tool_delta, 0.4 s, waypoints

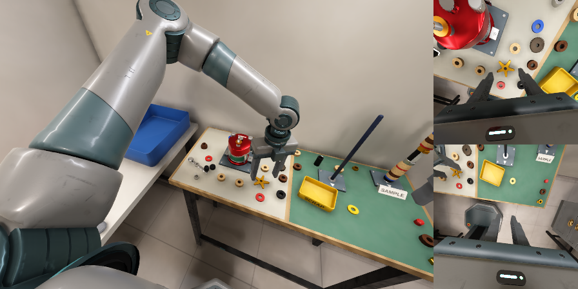R 388 271 149, 0 100 0, 93 0 -37, 29. L 170 485 367, 0 100 1, 99 0 15, 72. Base. Camera 1319, 0 67 74, 100 0 0

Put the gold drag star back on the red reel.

R500500500 L500499542500499502500 B500500500
